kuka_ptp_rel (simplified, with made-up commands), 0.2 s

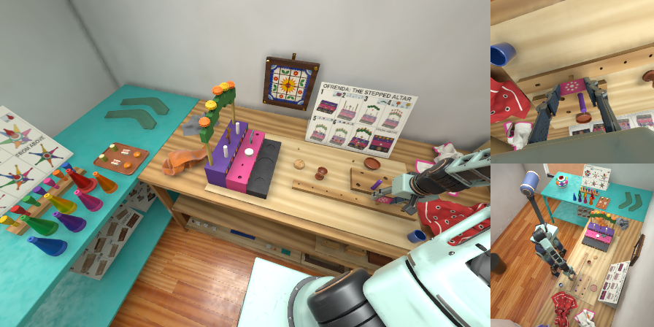R joints 47 41 16 112 -6 15 -30, 484 -254 88, 28 0 -96, 0 100 0, 55. Torso joints 441. Base. Camera -8 158 751, 59 19 -79, 30 -95 0

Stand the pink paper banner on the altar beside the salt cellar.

PTP_REL {A1 0.28, A2 -1.73, A3 0.52, A4 0.30, A5 0.32, A6 1.40, A7 0.10}
GRIP(51.5)
